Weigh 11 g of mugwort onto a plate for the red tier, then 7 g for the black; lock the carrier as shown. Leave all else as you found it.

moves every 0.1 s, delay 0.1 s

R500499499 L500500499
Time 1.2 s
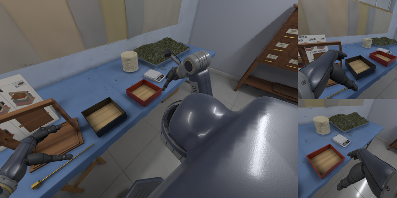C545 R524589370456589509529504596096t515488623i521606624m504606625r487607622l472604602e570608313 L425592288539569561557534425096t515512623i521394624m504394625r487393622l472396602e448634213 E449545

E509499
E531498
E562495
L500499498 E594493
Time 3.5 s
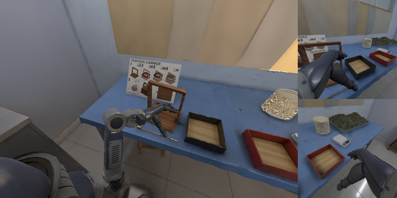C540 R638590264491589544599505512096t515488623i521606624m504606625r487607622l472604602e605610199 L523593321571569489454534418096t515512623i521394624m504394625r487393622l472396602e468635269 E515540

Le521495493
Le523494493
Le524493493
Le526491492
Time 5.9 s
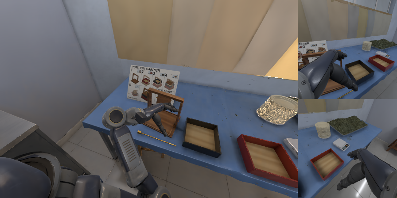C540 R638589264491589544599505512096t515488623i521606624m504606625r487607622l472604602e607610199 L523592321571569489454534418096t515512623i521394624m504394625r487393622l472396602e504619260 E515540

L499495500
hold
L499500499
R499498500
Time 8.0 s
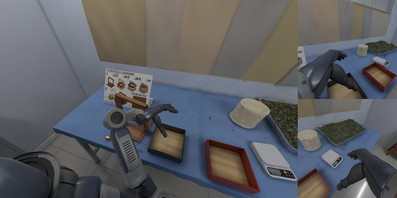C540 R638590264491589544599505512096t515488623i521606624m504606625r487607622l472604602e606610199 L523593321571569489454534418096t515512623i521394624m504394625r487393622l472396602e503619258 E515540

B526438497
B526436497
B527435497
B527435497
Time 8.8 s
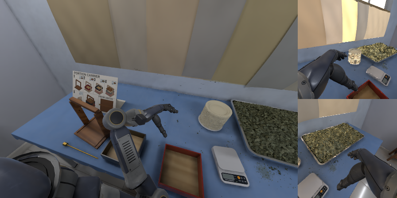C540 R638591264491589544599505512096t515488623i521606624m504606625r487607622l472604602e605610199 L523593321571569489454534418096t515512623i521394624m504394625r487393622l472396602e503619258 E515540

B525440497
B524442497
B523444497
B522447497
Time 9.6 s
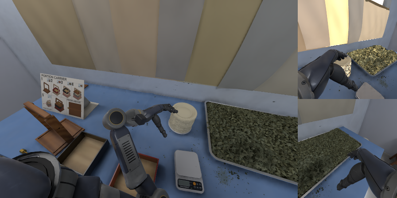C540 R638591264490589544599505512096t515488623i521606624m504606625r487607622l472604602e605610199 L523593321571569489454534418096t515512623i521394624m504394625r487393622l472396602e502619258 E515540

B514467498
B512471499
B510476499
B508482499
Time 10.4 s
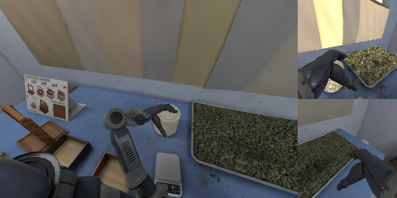C540 R638591264491589544599505512096t515488623i521606624m504606625r487607622l472604602e605610199 L523593321571569489454534418096t515512623i521394624m504394625r487393622l472396602e502619258 E515540

hold
hold
hold
hold
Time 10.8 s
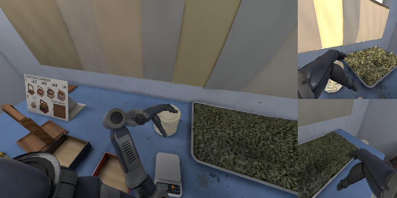C540 R638590264491589544599504512096t515488623i521606624m504606625r487607622l472604602e606610199 L523593321571569489454534418096t515512623i521394624m504394625r487393622l472396602e503619259 E515540

hold
Li501500500r500508501l500501501
Li502500500m501500500r500538496l502520507
Lm502500500r502563471l505552498
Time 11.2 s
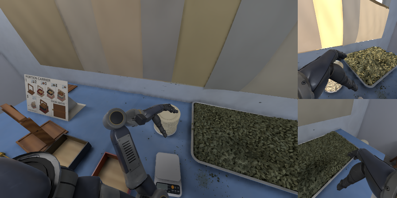C540 R638591264491589544599505512096t515488623i521606624m504606625r487607622l472604602e605610199 L523593321571569489454534418096t515512623i521394624m504394625r487395622l472396602e503619258 E515540

Li502500500r502553450l507562471
Lr502525452l505540452
Lr501504474l502513464
Ll500500483
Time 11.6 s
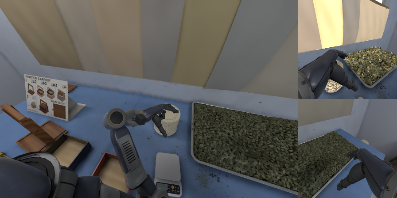C540 R638591264491589544599505512096t515488623i521606624m504606625r487607622l472604602e605610199 L523593321571569489454534418096t515512623i524395624m506394625r489460576l479462578e503619258 E515540

Lr500500498
Lr500500498l500499497
Ri501500500r500492501l500499501
Ri502500500m501500500r500462496l502480507
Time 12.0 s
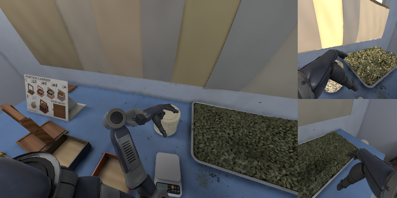C540 R638591264491589544599505512096t515488623i521606624m504606625r487606622l472604602e605610199 L523593321571569489454534418096t515512623i524395624m506394625r490460566l478461560e503619258 E515540

Rm502500500r502437471l505448498
Rm502500500r502447450l507438471 Ll501500500
Ri501500500r502475452l505460452
Rr501496474l502487464
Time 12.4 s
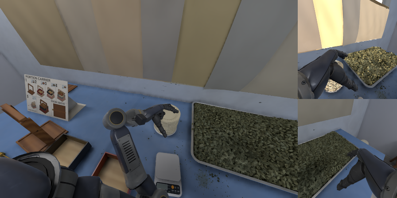C540 R638591264491589544599505512096t515488623i523606624m506606625r489540583l478542588e605610199 L523593321571569489454534418096t515512623i524395624m506394625r490460566l479461560e503619258 E515540

Rl500500483
Rr500500498
Rr500500498l500501497
L500497500501501499500
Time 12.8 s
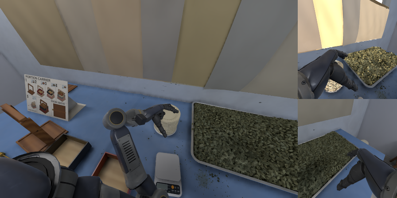C540 R638590264491589544599505512096t515488623i524605624m506606625r490540567l478538561e605610199 L523593321571569489454534418096t515512623i524395624m506394625r490460566l479461560e503619258 E515540

L503494501503503499500
L507491503505505499500e500499508
L509487504508507498500e499499511
L511483505510508497500e500498514
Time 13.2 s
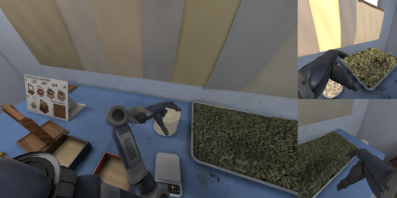C540 R638591264491589544599505512096t515488623i524605624m506606625r490540566l478539560e605610199 L526591322571569488450539423096t515512623i524395624m506394625r490460566l479461560e503618261 E515540

L513480505511510496500e501497517
L515478506513512496500e500496521
L516476506516513497500e498496523
L515474505517513497500e496495526
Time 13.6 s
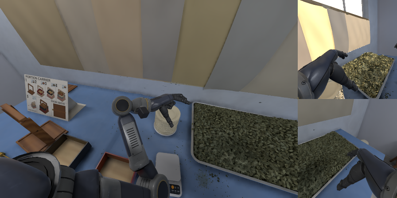C540 R638591264491589544599505512096t515488623i524605624m506606625r490540566l478539560e605610199 L533581325573568489440555441096t515512623i524395624m506394625r490460566l479461560e503617269 E515540

L515474505518514497500e493495528
L514475505519515497500e490494531
L512477504519516498500e488493533
L511480504519516500500e484492535
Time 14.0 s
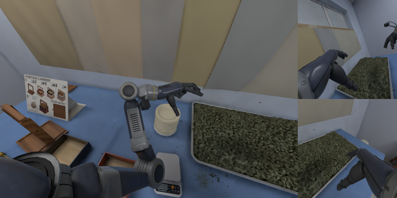C540 R638591264491589544599505512096t515488623i524605624m506606625r490540566l478539560e605610199 L540570328573568492432569474096t515512623i524395624m506394625r490460566l479461560e500614282 E515540

L509485506518516501500e480492535
L505490507516515502500e477492534
L502495509515514503500e473491533
L499501512513514504500e469490532
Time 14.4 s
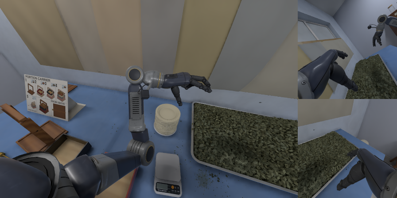C540 R638591264491589544599505512096t515488623i524605624m506606625r490540566l478539560e605610198 L544565331568573494428568510096t515512623i524395624m506394625r490460566l479461560e492610297 E515540

L496507515510513504500e466490530
L491512518508511505500e463490528
L486516521505509506500e460489525
L482519524503506506500e459488521
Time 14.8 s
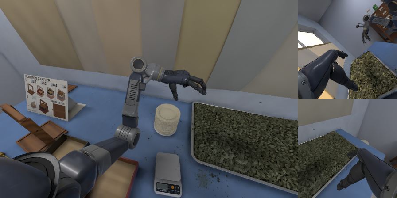C540 R638590264491589544599505512096t515488623i524605624m506606625r490540566l478539560e605610198 L541569338560579493427559534096t515512623i524395624m506394625r490460566l479461560e476605311 E515540

L478521527501504505500e459488517
L473523528499503505500e459488513
L469524528498500505500e460488510
L467524528497498504500e460488507
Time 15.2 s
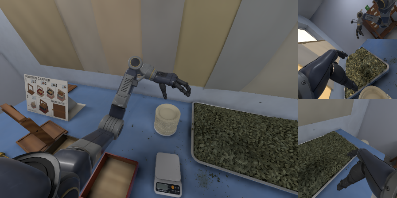C540 R638590264491589544599505512096t515488623i524605624m506606625r490540566l478539560e605610198 L531579350553584490424552538096t515512623i524395624m506394625r490460566l479461560e458600319 E515540

L465523527496497503500e464489504
L464521526496496503500e468489502
L465520523497495502500e470490500
L466517520497495502500e474491498
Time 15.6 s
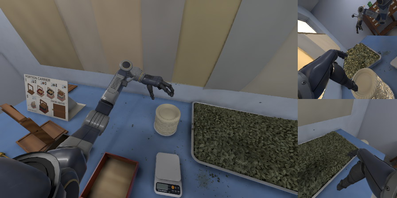C540 R638590263491589544599505512096t515488623i524605624m506606625r490540566l478539560e605610198 L515590363549586487420551531096t515512623i524395624m506394625r490460566l479461560e442595321 E515540

L469514516497495502500e479492498
L474512512498495501500e482494498
L479509509499496501500e486495498
L485506506499498501500e492496499
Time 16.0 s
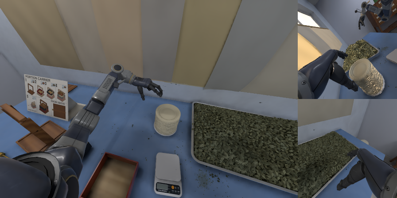C540 R638591263491589544599505512096t515488623i524605624m506606625r490540566l478539560e605610198 L503597370549587488417550523096t515512623i524395624m506394625r490460566l479461560e431592320 E515540

L492503503499499500500e497498500
hold
hold
hold
hold
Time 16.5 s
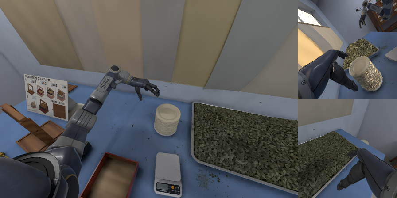C540 R638590264491589544599505512096t515488623i524605624m506606625r490540566l478539560e606610198 L500598371549587487416550521096t515512623i524395624m506394625r490460566l479461560e429591319 E515540

L499499499
L499498498
hold
hold
R498499500501499500500t500501500i500499500m500499500 L499500499t500499500i500501500m500501500
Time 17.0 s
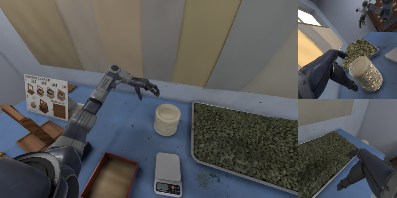C540 R638590264491589544599505512096t515488623i524605624m506606625r490540566l478539560e606610198 L500597371548587487416550521096t515512623i524395624m506394625r490460566l479461560e429591319 E515540

R492501508504494498500t500509501i500488501m500491500 L500502499t500495501i500508501m500505500
R486502516508488496500t500512501i500485501m500488500 L501503498
R483502520509485496500t500514501i500487500m500488500e484522514 L501503498t500492501i500507501m500505500
R483502519509485496500t500511500i500488500m500488500e482524520 L501503499t500493500i500505500m500505500
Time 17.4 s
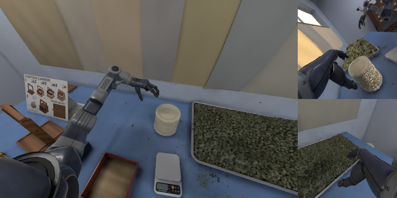C540 R634591269488586549597499524082t515498624i524592625m506596625r490540566l478539560e602614200 L500598371549587487416550521092t515507624i524402625m506398625r490460566l479461560e429591319 E515540

R482502520510486495500t500511500i500488500m500488500e480525523 L502504499t500494500i500505500m500505500
R483502520510486495500t500513500i500488500m500488500e479523523 L502504498t500495500i500504500m500505500
R484502519510485496500t500513500i500488500m500488500e480519518 L502503498t500494500i500504500m500505500
R483502519510485496500t500511500i500488500m500488500e479516517 L502503499t500494500i500505500m501505500
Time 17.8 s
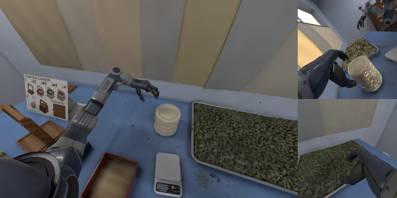C540 R627592278482579558589488545052t515513624i524577625m506582625r490540566l478539560e594624209 L501600370548587487416550521078t515499624i524408626m506405625r490460566l479461560e429592319 E515540

R483502519509486496500t500509500i500490500m500488500e479515519 L502503498t500494500m501505500
R484503520509486496500t500509500i500495500m500493500 L501503498t500494500i500504500m500505500
R484503520510486496500t500503500i500497500m500495500 L501503499t500495500i500505500m500505500
R484503520510485496500t500504500m500496500 L502503498t500495500m500505500
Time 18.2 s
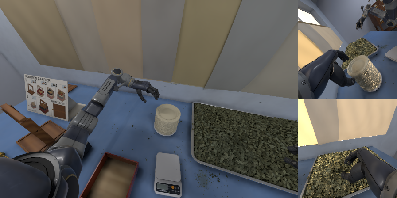C540 R619593288472572564575475561028t515525625i524566625m506569625r490540566l478539560e585631216 L502602370548587487416550521064t515492624i524414625m506411625r490460566l479461560e430593318 E515540

R484502519510485496500t500502499i500498499m500498499l501500500 L502503498t500495500i500505500m500505500
R484502520510486496500t501511497i499495498m500495498r500501498l501500498 L502503498t500496500i500505500m500505500
R484503520509486495500t500502500i500499500m500499500r500501500l501500500 L502503498t500496500i500505500m500505500
R484503520509486495500t500507499i500497500m500496500r500500499l500500499 L502503498t500496500i500505500m500505500
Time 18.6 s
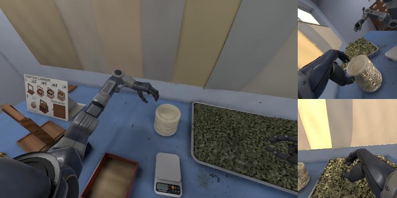C540 R612594297462564566558461571017t516531623i523563624m506564624r490540565l479539559e578634220 L503604370548587487416550521053t515487624i524420626m506417625r490460566l479461560e430594318 E515540

R484502520510486496500t501511497i500495499m500494498r500500497l500500497 L502503498t500496500i500505500m500505500
R484502520510485496500t500497501i500502501m500502501r500500501l500500501 L502503499t500497500i500505500m500505500
R484502520510485496500t499493502i500505501m500504501r500500502 L502503499t500496500i500505500m500505500
R484502521509486496500r500500502l500500502 L502503498i500506500m500505500
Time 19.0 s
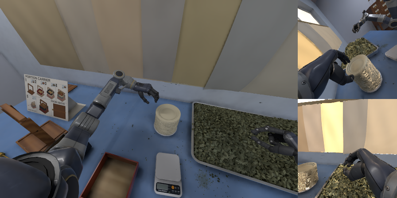C540 R604595307451558565538446576013t516534623i523562625m506562625r490540565l479539558e576635222 L505605370548587487416550521042t515482624i524426626m506423625r490460566l479461560e431595318 E515540

R484502521509486496500 L502503498t500496500i500505500m500505500
R484502521510486496500 L501503498t500496500i500506500m500505500
R484503520510486496500 L501503498t500496500i500506500m500505500
R484502520509486496500 L502503499t500496500i500506500m500505500
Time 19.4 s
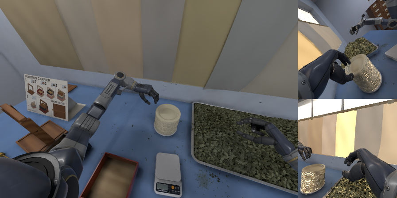C540 R597596316440552561517434573022t515529624i523566625m506565625r490540566l478539560e579634225 L505607369549587487416550521031t515478624i524433626m506430625r490460566l479461560e431596317 E515540

R484502521509485496500 L502503499501500500500t500496500i500506500m500505500
R484502522510485495500e519492512 L502503498t500496500i500506500m500505500
R483502521510486495500e519491514 L502503498t500496500i500506500m500505500
R483502521509486496500 L502503498t500496500m500505500
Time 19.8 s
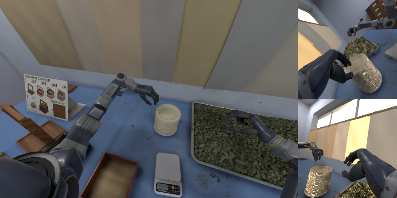C540 R589597326431548553496423564022t515529624i523566625m506565625r490540566l478539560e585631230 L506609369548587488416550522020t515473624i524441626m506436625r490460566l479461560e432597317 E515540

R484502521509486496500 L501503498t500495500m500505500
R484502521510486496500 L501503499t500495500m500505500
R484501521510486496500 L502503499t500495500m500504500
R483501521509485496500 L502503498t500495500
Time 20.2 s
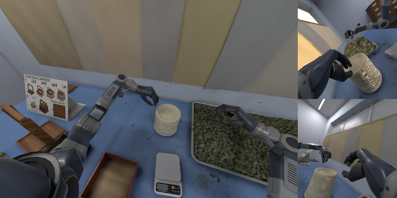C540 R582598336422546544478416549022t515529624i523566625m506565625r490540566l478539560e593626239 L507610369548587488416550522009t515468624i524444626m506442625r490460566l479461560e432598316 E515540

R483502521509485495500 L502503498t500497500i500501500
R483502521509486495500 L502503498t500495499i499503499m500503499l500500499
R483502521509486496500 L502503498t500498500i500500499m500501500l500500499
R483503520509486496500 L502503498i500499500m500499500l500501500
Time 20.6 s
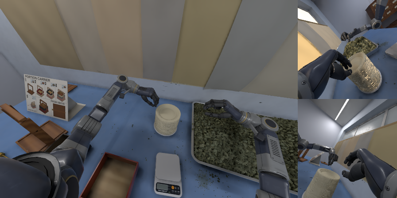C540 R574599345417546532463412530022t515529624i523566625m506565625r490540566l478539560e598618254 L508612368548587488416550521002t516462624i523446625m506445625r490460566l479461559e433599316 E515540

R483505517509487496500 L502503498m500499500l500500501
R483508514508489496500 L501503498
R483511511 L501503498
R484513508501499499500 L502503498
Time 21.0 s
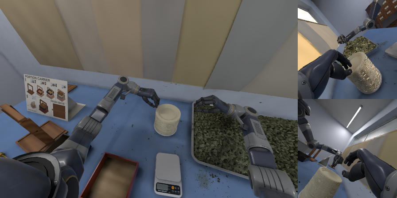C540 R566602352414547522455412512022t515529624i523566625m506565625r490540566l478539560e597607270 L509613368548587488416550522003t515462624i524444625m506444625r490460566l478461560e433600315 E515540

R484517505500500500500 L503503498
R484518504e494501504 L502504498
R484519503 L502504499
R485518503 L502503499
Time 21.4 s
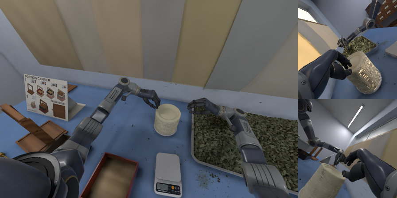C540 R559610355414547521455412511022t515529624i523566625m506565625r490540566l478539560e593607273 L510615368548587488416550522003t515462624i524444625m506444625r490460566l478461560e434601315 E515540

R490511501
hold
hold
hold
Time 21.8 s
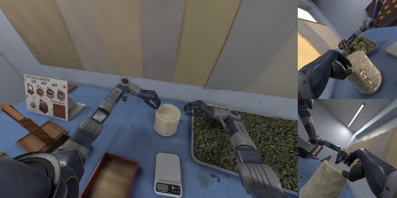C540 R556614356414547522455412512022t515529624i523566625m506565625r490540566l478539560e591609273 L511616368548587488416550522003t515462624i524444625m506444625r490460566l478461560e434601315 E515540

hold
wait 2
R500498498
hold
hold
